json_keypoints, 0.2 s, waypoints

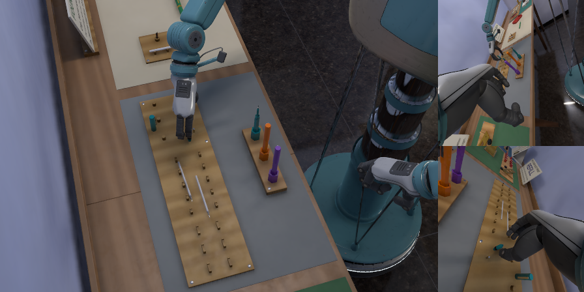R 450 -382 68, 0 0 -100, 86 50 0, 35, tips 15 22 125, 21 71 126, 4 72 125. L 421 99 206, 0 0 -100, 0 100 0, 29, tips 16 -17 107, 16 -77 108, 6 -44 75. Base. Camera 1018 160 1097, -45 -35 -82, -62 79 0
{"right": {"points": [449.3, -381.7, 188.3, 426.0, -395.4, 68.2, 473.7, -367.6, 68.4], "thumb": [15.1, 21.6, 124.7], "index": [20.9, 71.4, 125.7], "middle": [4.2, 72.2, 125.4]}, "left": {"points": [420.4, 99.3, 326.1, 421.1, 123.6, 206.1, 420.9, 74.9, 206.1], "thumb": [15.7, -16.6, 107.0], "index": [16.2, -76.8, 107.7], "middle": [6.2, -43.8, 74.5]}, "base": [0.0, 0.0, 0.000]}

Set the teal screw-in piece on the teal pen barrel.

{"right": {"points": [448.3, -381.6, 181.1, 428.3, -392.7, 61.1, 468.2, -370.0, 61.1], "thumb": [15.1, 26.6, 123.7], "index": [20.9, 63.9, 125.6], "middle": [4.2, 66.2, 125.2]}, "left": {"points": [420.6, 99.4, 324.9, 421.2, 123.9, 204.9, 421.1, 74.7, 204.9], "thumb": [15.4, -15.9, 106.5], "index": [16.4, -76.5, 107.7], "middle": [6.3, -44.1, 74.0]}, "base": [0.0, 0.1, 0.000]}
